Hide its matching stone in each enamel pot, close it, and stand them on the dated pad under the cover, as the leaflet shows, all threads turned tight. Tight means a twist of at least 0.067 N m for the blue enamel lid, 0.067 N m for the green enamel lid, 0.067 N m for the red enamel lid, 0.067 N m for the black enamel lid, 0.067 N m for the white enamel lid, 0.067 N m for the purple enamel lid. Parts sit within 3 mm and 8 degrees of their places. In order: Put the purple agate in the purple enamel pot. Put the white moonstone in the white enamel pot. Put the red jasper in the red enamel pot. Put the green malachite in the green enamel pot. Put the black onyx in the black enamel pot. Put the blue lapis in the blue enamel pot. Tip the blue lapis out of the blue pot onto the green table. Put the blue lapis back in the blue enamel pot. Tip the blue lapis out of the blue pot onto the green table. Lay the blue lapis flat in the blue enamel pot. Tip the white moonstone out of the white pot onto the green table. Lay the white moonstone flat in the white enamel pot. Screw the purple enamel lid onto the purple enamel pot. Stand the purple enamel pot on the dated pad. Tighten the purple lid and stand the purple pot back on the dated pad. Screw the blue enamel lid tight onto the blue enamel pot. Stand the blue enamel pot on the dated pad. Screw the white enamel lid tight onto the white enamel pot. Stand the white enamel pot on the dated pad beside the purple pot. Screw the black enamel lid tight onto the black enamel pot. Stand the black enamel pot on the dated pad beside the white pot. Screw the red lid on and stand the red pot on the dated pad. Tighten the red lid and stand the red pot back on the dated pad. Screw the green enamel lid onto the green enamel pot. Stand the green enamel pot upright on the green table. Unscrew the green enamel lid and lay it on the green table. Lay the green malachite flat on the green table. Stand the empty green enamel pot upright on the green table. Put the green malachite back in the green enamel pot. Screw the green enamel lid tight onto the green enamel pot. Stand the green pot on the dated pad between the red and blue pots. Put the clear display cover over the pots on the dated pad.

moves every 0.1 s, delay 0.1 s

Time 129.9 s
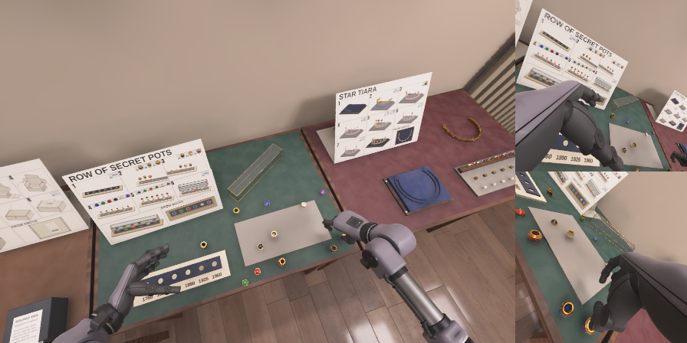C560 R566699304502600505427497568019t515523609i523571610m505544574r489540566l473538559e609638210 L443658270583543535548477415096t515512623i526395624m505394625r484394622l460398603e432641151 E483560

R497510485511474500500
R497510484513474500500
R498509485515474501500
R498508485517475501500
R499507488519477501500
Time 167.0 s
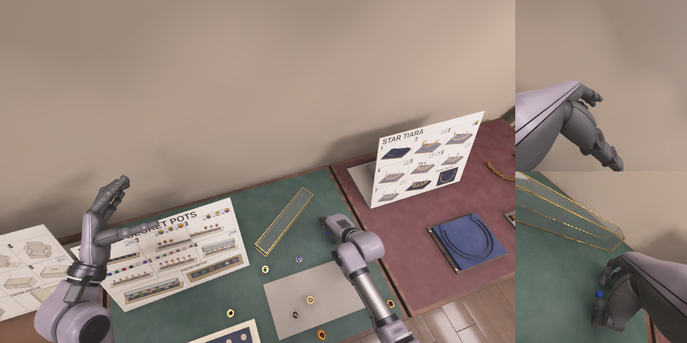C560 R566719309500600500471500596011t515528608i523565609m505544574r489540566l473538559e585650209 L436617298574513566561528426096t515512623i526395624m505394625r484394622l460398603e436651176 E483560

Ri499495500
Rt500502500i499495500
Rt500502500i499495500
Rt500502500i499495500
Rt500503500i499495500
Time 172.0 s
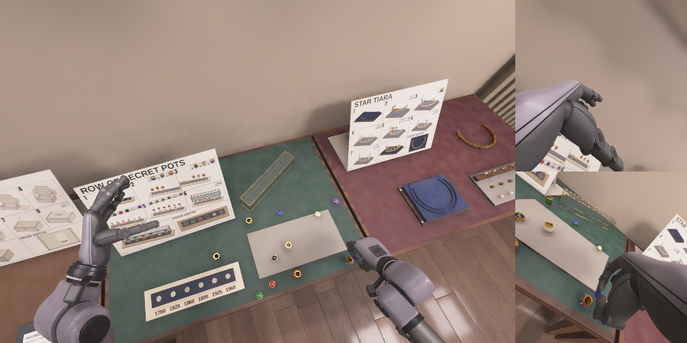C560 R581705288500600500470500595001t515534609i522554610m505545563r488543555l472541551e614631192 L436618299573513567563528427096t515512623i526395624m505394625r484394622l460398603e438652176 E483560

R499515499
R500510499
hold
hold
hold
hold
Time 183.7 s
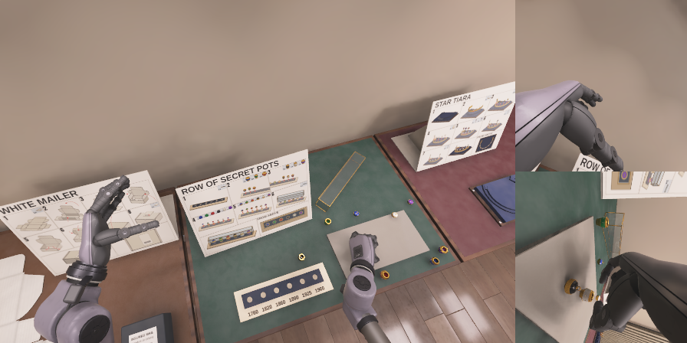C560 R597707296579556524470500596019t515523608i523570610m505544574r489540566l473538559e586645191 L435617298573513567562528427096t515512623i526395624m505394625r484394622l460398603e437651175 E483560

R509510503
R509510504
R508509503
R507508502
R505506502
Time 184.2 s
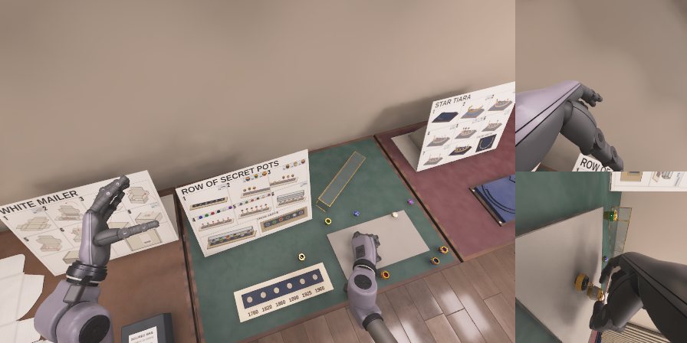C560 R601712297579555525470500595019t515523608i523570610m505544574r489540566l473538559e589645194 L435617298573513567562528427096t515512623i526395624m505394625r484394622l460398603e437651175 E483560

R503504502
hold
hold
hold
Rt500503500i500496500
Rt500507500i499493500
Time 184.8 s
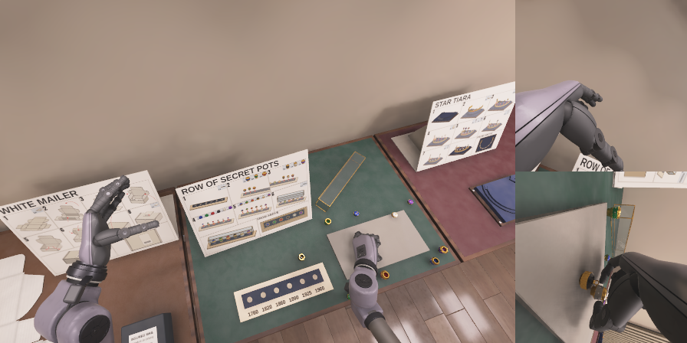C560 R602713298579555525470500595019t515523608i523570610m505544574r489540566l473538559e590645195 L435617298573513567562528427096t515512623i526395624m505394625r484394622l460398603e437651175 E483560

Rt500510500i499490500
Rt500508500i499495500
Rt500499500i500499499
Rt501497498i500496497m500500499r500500499
Rt501502497i499492495m500500497r500500497l500500497
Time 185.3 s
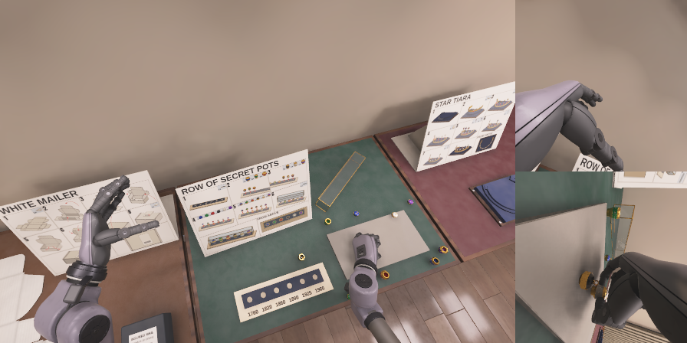C560 R602713298579555525470500595009t515529609i522563610m505544574r489540566l473538559e590645195 L436617298573513567562528427096t515512623i526395624m505394625r484394622l460398603e437651175 E483560

Rt501507497i499491496
Ri499493497m500500497r500500497
Rt502510497i499491497m500500497r500500497l500500498
Rm500500497l500500498
Ri499490496m500500497r500500497l500500498
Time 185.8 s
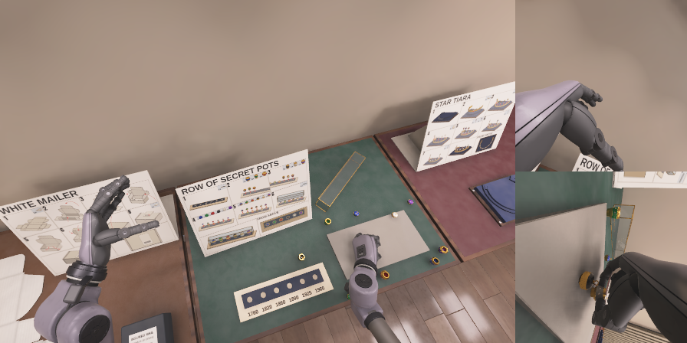C560 R602713298579555526470500595008t514529608i522560609m505544569r489540561l473538555e590645195 L435617298573513567562528427096t515512623i526395624m505394625r484394622l460398603e437651175 E483560

Rm500500497l500501498
R501499499m500500497r500501497l500501498
R501496499
R501491500m500500497r500501498l500501498
R500485501
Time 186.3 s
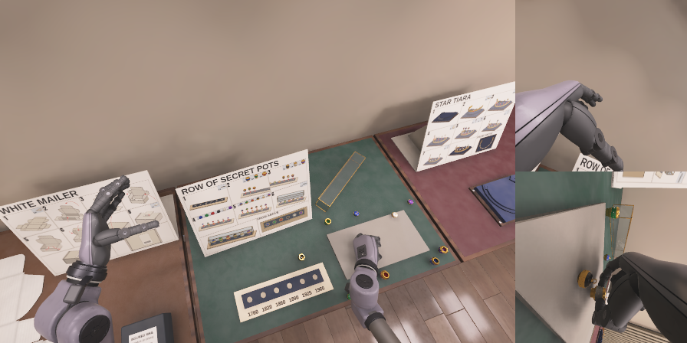C560 R602712297579555525470500595008t514528608i522560610m505544565r488541557l473539553e591645195 L436617298573513567562528427096t515512623i526395624m505394625r484394622l460398603e437651175 E483560

R500481501
R500479500m500501499r500501499l500501499
R501484504500502504500
R504494513500505510500
R506502522501508516500
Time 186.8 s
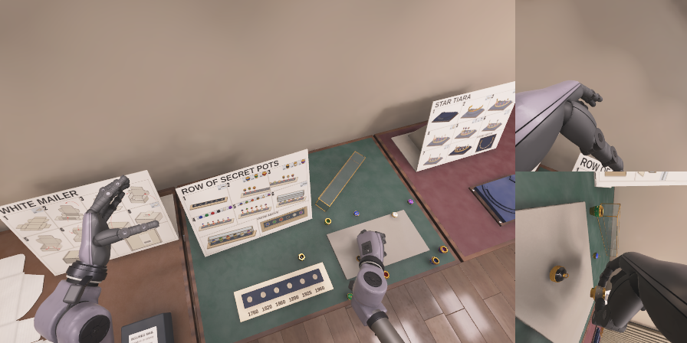C560 R603704299577559524471499596009t514528608i522560610m505545562r488542556l472540551e593643192 L435617298573513567562528427096t515512623i526395624m505394625r484394622l460398603e437651175 E483560

R507504527501511520500
R506504529501512522500
R505504532501513524500
R504503534502513526500
R503504536502514526500
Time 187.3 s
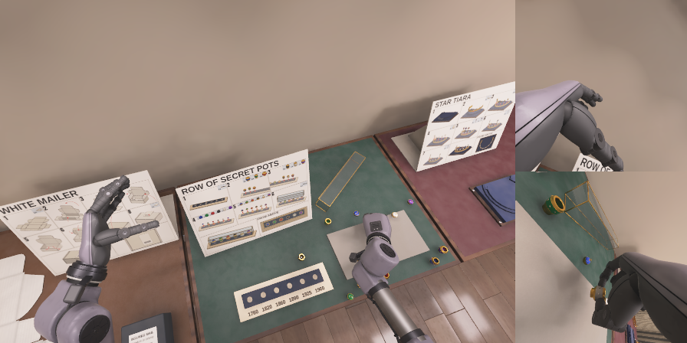C560 R605707313553584512493490599009t514528608i522560610m505545562r488543556l472540550e597645205 L435617298573513567562528427096t515512623i526395624m505394625r484394622l460398603e437651175 E483560

R502504537502514527500
R500504538503514527500
R499504538503514527500
R499504537503514526500
R498502537504514525500
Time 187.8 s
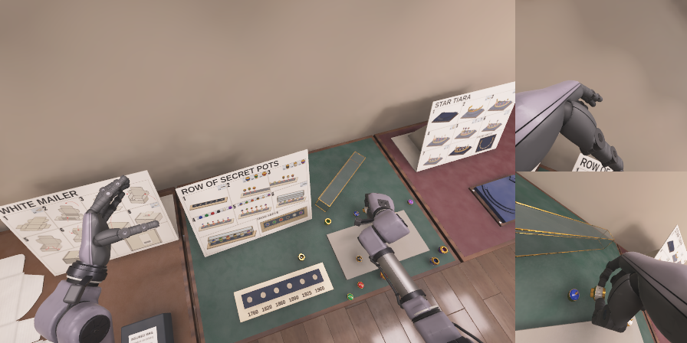C560 R603710332511599508523490597009t514528608i522560610m505545562r488543556l472540550e600645224 L436617298573513567562528427096t515512623i526395624m505394625r484394622l460398603e438651175 E483560

R498501534504513524500
R498500530503511522500
R498499527503510519500
R499499520505507518500
R499502510509503522500
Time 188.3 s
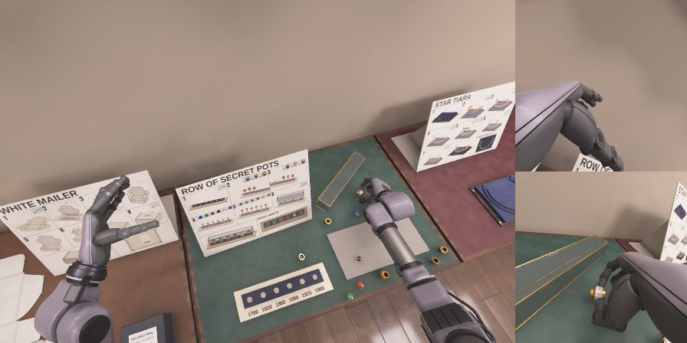C560 R601710348474595515545499589009t514528608i522560610m505545562r488543556l472540550e600644239 L436617298573513567562528427096t515512623i526395624m505394625r484394622l460398603e438651175 E483560

R501504501511500523500
R503504497512500522500
R502504498511500520500
R501503499508500516500
R501502500506500513500
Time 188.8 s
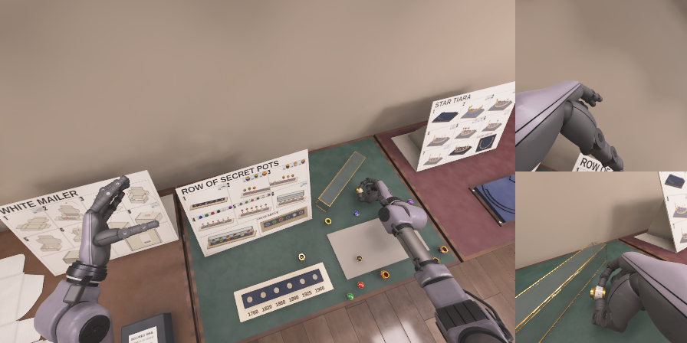C560 R600711350441575531546500589009t514528608i522560610m505545562r488543556l472540550e606640240 L435617298573513567562528427096t515512623i526395624m505394625r484394622l460398603e437651175 E483560

R501502499506500512500
R500503499506500511500
R500502499505500510500
R500502500504500510500
R500501500504499509500
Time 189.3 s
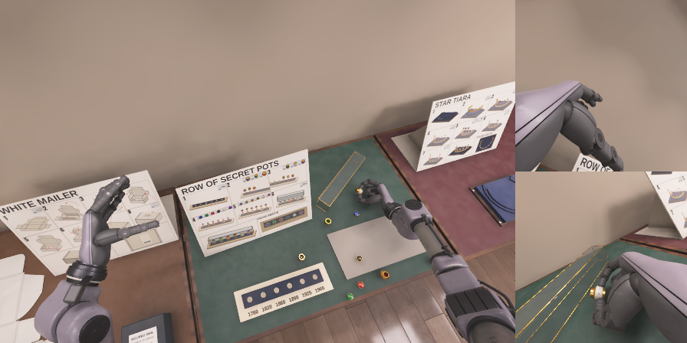C560 R600712350429559538547500588009t514528608i522560610m505545562r488543556l472540550e610636246 L435617298573513567562528427096t515512623i526395624m505394625r484394622l460398603e437651175 E483560

R500499500504499506500
hold
R500499500500500501500
hold
hold
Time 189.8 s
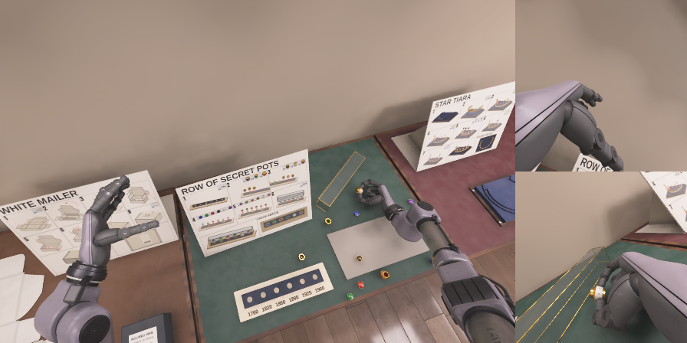C560 R600712350425552540547500588009t514528608i522560610m505545562r488543556l472540550e609634251 L435617298573513567562528427096t515512623i526395624m505394625r484394622l460398603e437651175 E483560

hold
hold
hold
R500493500t503511496
R499487498500499499500
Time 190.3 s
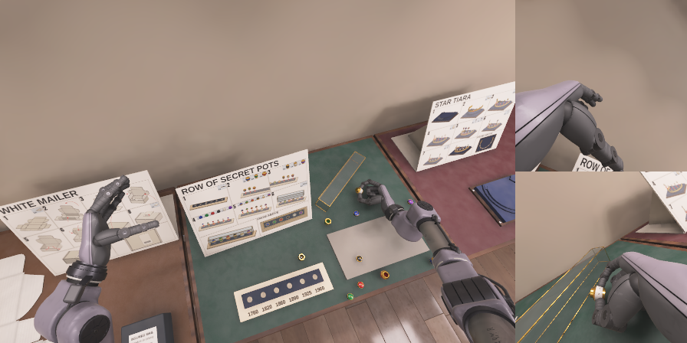C560 R600711350424552540547500588009t514528608i522560610m505545562r488543556l472540550e609634251 L435617298573513567562528427096t515512623i526395624m505394625r484394622l460398603e437651175 E483560

R497489489497495496500
R493496479495492492500
R491499472493489489500
R492498468492488487500
R495496466492487486500
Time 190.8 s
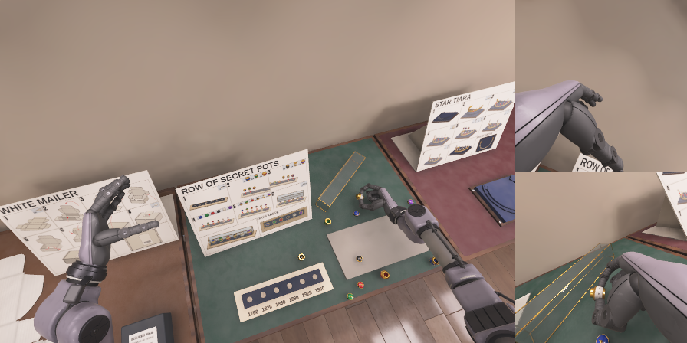C560 R597708341428564526536502593009t515529608i522560610m505545562r488543556l472540550e616633239 L435617298573513567562528427096t515512623i526395624m505394625r484394622l460398603e437651175 E483560

R497494463491486484500
R500494461490485482500
R503492460490485479500
R507492459490484477500
R510492459491484475500
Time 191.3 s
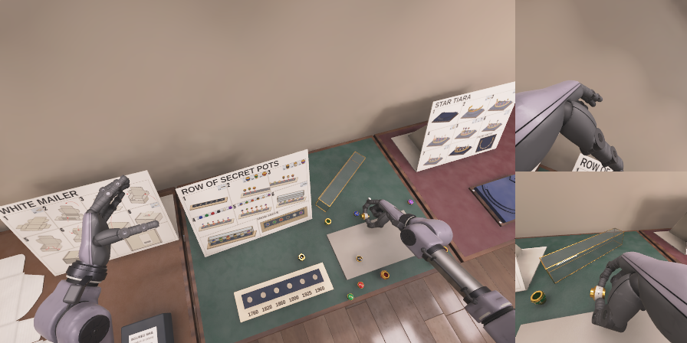C560 R598706320449586498513510599009t515529608i522560610m505545562r488543556l472540550e625627225 L435617298573513567562528427096t515512623i526395624m505394625r484394622l460398603e437651175 E483560

R513492462492484473500
R515493466493485471500
R515495472495486470500
R515497477498487469500
R512501483501488469500
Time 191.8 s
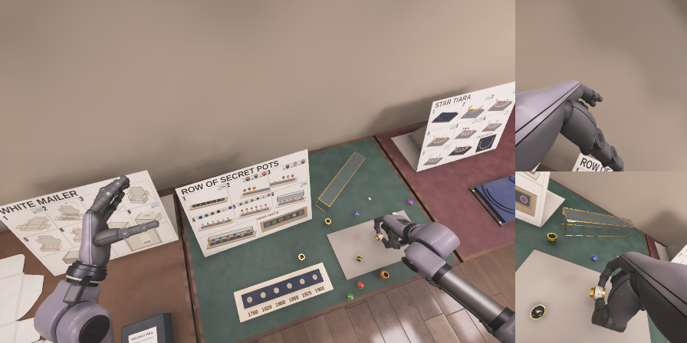C560 R607703302500598480495520598008t515529608i522560610m505545562r488543556l472540550e632618217 L436617298573513567562528427096t515512623i526395624m505394625r484394622l460398603e437651175 E483560

R508504487503488470500
R503507492506489471500
R500508495508489472500
R494510497510490473500
R490510499511490475500
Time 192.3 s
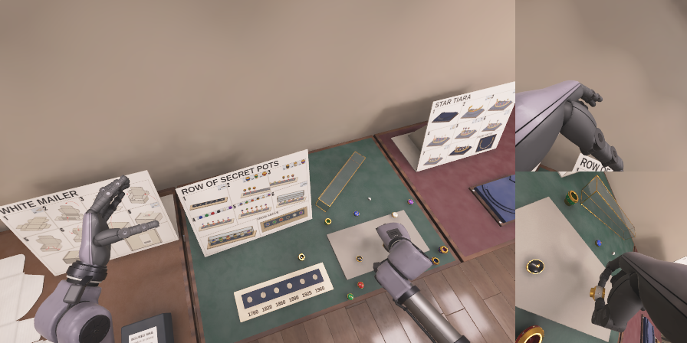C560 R612704297552586494485515598008t515529608i522560610m505545562r488543556l472540550e615634203 L436617298573513567562528427096t515512623i526395624m505394625r484394622l460398603e438651175 E483560

R485510499512490478500
R483509499512490480500
R481509499512491483500
R481508499511492486500
R487505500506494492500
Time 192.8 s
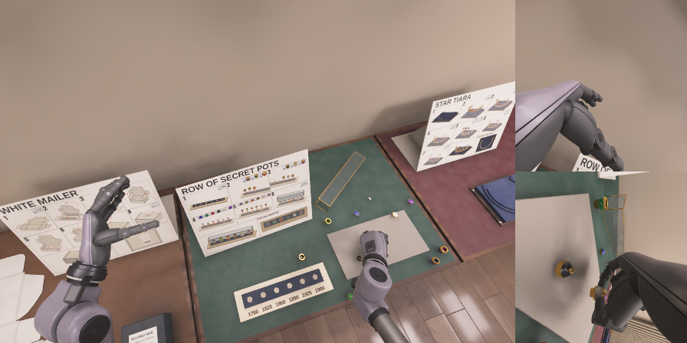C560 R604708298577560520473502596008t515529608i522560610m505545562r488543556l472540550e594643194 L435617298573513567562528427096t515512623i526395624m505394625r484394622l460398603e438651175 E483560

R495502500502497497500
hold
hold
hold
hold
hold
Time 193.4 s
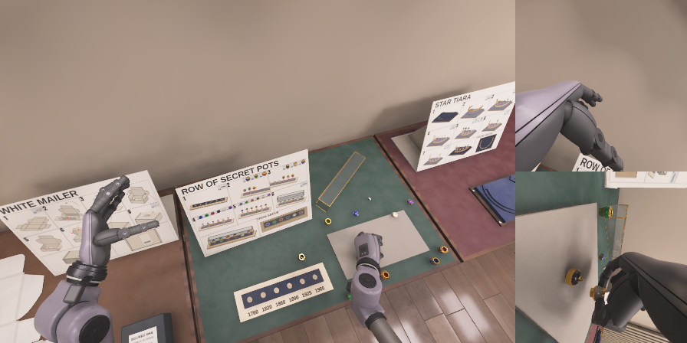C560 R602708298579556525470500595008t515529608i522560610m505545562r488543556l472540550e591644194 L435617298573513567562528427096t515512623i526395624m505394625r484394622l460398603e437651175 E483560

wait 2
R500503499506500501500
R500506499511501502500
R500508498511501502500
R499507500507500502500
R499506501
